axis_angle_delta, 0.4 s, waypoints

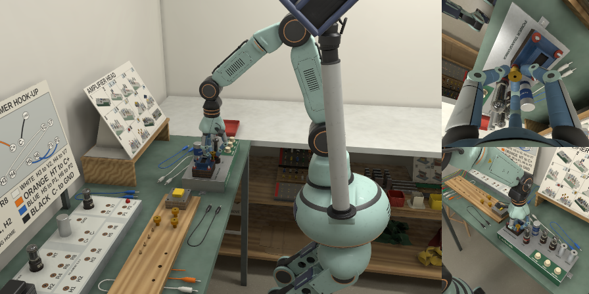R 371 28 979, 1 0 -100, 99 14 1, 21, tips 0 -19 147, 16 9 147, -16 9 147. Base. Camera -87 1375 1668, 27 -86 -42, -96 -29 -1

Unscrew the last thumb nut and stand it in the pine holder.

position: 0.0 0.1 0.0; rotation: 0.00 0.00 1.00 27.2; gripper: 0.4; thumb: 0.0 1.2 -0.6; index: -1.6 -0.9 -0.9; middle: 1.6 -1.0 -1.0
base: 0.0 0.0 0.0
